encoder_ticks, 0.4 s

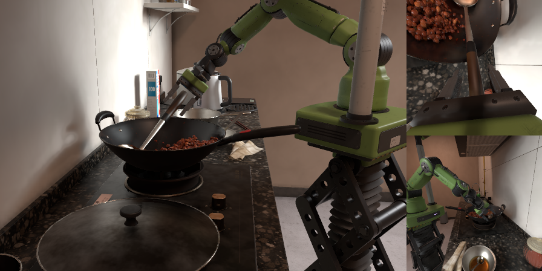R joints -7 59 16 84 -21 12 59, 520 299 186, 23 62 -75, 52 57 63, 60. Torso joints 320. Camera -541 1058 450, 74 -62 -27, -64 -77 1
1969,2723,2229,3006,1807,2190,2716,60,320

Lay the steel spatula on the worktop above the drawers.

1968,2724,2229,3003,1808,2191,2717,20,320
